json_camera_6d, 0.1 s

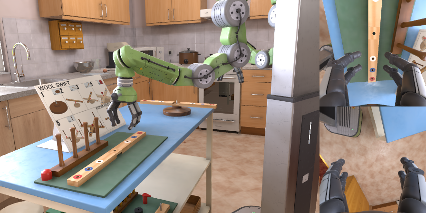R 446 -169 1695, 0 98 22, -76 -14 64, 126, tips 18 -74 147, 18 74 147, -18 74 147, -18 -74 147. L -139 66 1040, -6 96 27, -93 -15 34, 53, tips 18 35 147, 18 -35 147, -18 -35 146, -18 35 147. Base. Camera 1209, -3 -97 -22
{"right": {"position": [0.446, -0.169, 1.695], "rotation": [-0.655, 0.166, -0.737, -0.756, -0.142, 0.639], "gripper": 0.126, "thumb": [0.018, -0.074, 0.147], "index": [0.018, 0.074, 0.147], "middle": [-0.018, 0.074, 0.147], "ring": [-0.018, -0.074, 0.147]}, "left": {"position": [-0.139, 0.066, 1.040], "rotation": [-0.364, 0.226, -0.903, -0.929, -0.153, 0.336], "gripper": 0.053, "thumb": [0.018, 0.035, 0.147], "index": [0.018, -0.035, 0.147], "middle": [-0.018, -0.035, 0.146], "ring": [-0.018, 0.035, 0.147]}, "base": [0.000, 0.000, 0.000]}

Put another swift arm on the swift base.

{"right": {"position": [0.446, -0.169, 1.695], "rotation": [-0.655, 0.165, -0.738, -0.756, -0.142, 0.639], "gripper": 0.126, "thumb": [0.018, -0.074, 0.147], "index": [0.018, 0.074, 0.147], "middle": [-0.018, 0.074, 0.147], "ring": [-0.018, -0.074, 0.147]}, "left": {"position": [-0.142, 0.103, 1.049], "rotation": [-0.364, 0.217, -0.906, -0.929, -0.152, 0.336], "gripper": 0.054, "thumb": [0.018, 0.035, 0.147], "index": [0.018, -0.035, 0.147], "middle": [-0.018, -0.035, 0.146], "ring": [-0.018, 0.035, 0.147]}, "base": [0.000, 0.000, 0.000]}
